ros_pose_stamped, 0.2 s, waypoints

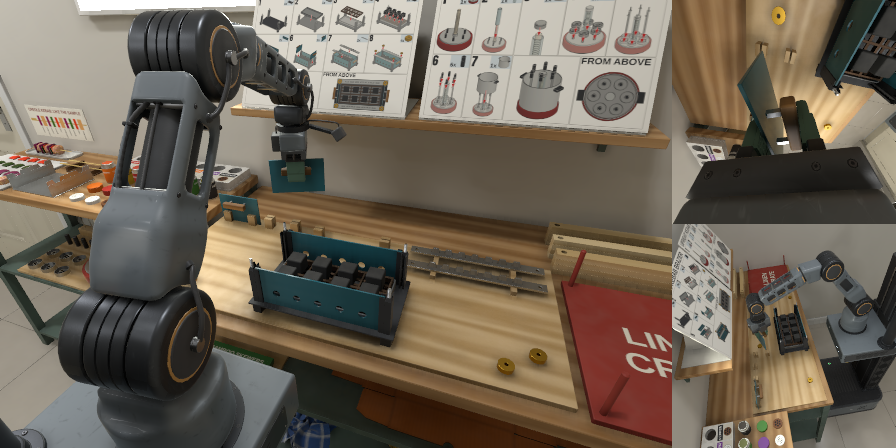R 575 78 225, 2 1 -100, -92 -40 -2, 31. Base. Camera -120 -298 560, 79 32 -52, 36 -93 -3
pose: {position: {x: 0.5748, y: 0.0780, z: 0.2252}, orientation: {x: -0.836, y: 0.549, z: -0.004, w: 0.011}}
gripper: {position: 0.0314}
base: {forward: 0.0000, left: 0.0000, turn_left: 0.000}

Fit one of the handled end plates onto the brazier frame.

pose: {position: {x: 0.5548, y: 0.0400, z: 0.2382}, orientation: {x: -0.879, y: 0.478, z: -0.004, w: 0.005}}
gripper: {position: 0.0199}
